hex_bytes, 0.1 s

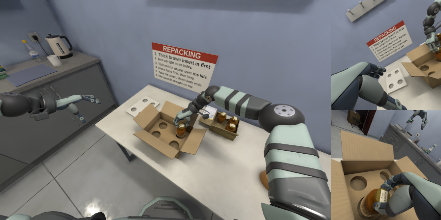R 94 521 372, -1 97 -24, -100 0 6, 32, tips 12 16 104, 19 59 105, 5 62 106, -8 37 47. L -321 348 327, 42 90 9, -36 25 -90, 81, tips 13 10 103, 18 -89 104, 3 -89 105, -11 -90 102. Base. Head 2 46. Camera 648, 0 72 69, 100 0 0

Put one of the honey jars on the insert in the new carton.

8037F98137F27E67FCC9E800800800800800800800800800800800800800800800800800800000800800800800800800800800800800800800800800800800800
